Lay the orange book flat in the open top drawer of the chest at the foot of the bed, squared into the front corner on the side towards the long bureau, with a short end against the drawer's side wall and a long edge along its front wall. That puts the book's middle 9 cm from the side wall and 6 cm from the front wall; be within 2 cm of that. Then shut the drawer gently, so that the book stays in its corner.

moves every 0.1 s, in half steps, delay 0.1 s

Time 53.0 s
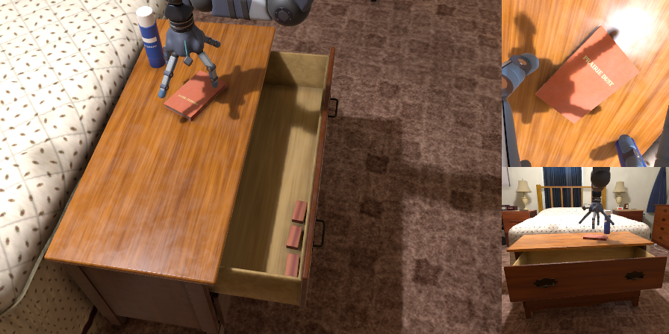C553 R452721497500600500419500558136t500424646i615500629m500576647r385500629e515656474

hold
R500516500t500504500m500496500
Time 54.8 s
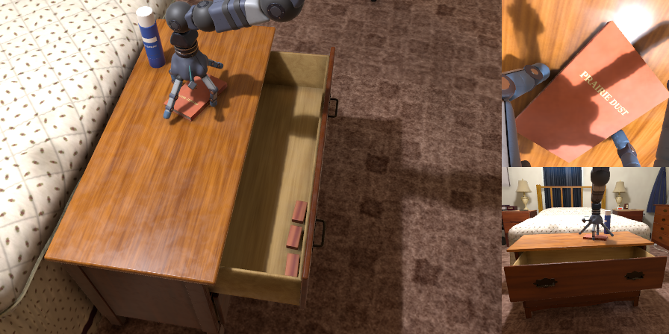C553 R452740497500600500419500558106t500438646i615500628m500560647r385500628e511654476

Rt500502500m500495500
Rt500502500m500495500
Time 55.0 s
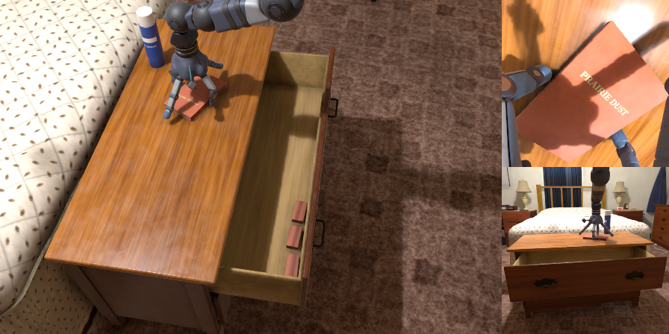C553 R452740497500600500419500558101t500440646i615500629m500557647r385500629e511654476

Rt500503500m500495500
Rt500503500m500495500
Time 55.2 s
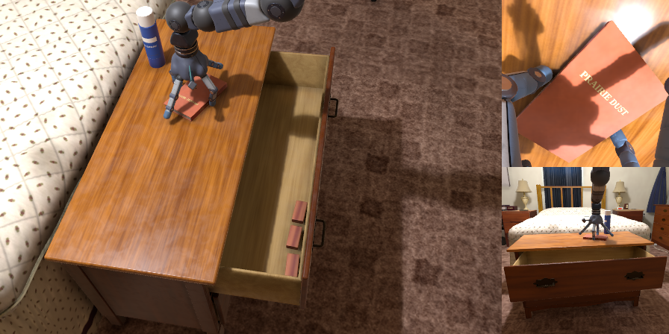C553 R452740497500600500419500558098t500441646i615500629m500555647r385500629e511654476

Rt500504500m500501500
Rt500500501m500499500
Rt500508499i498500501m500486498r502500501
Rt500517498i495500504m500472495r505500504
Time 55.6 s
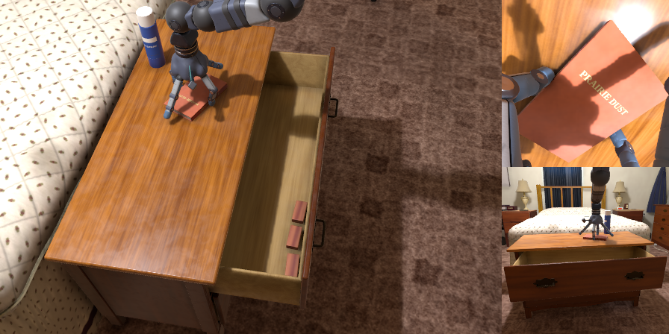C553 R452740497500600500419500558093t500444647i614500630m500553647r386500630e511654476

Rt500524496i494500505m500465491r506500505
Ri494500505r506500505
Rt500526495i494500505m500465490r506500505
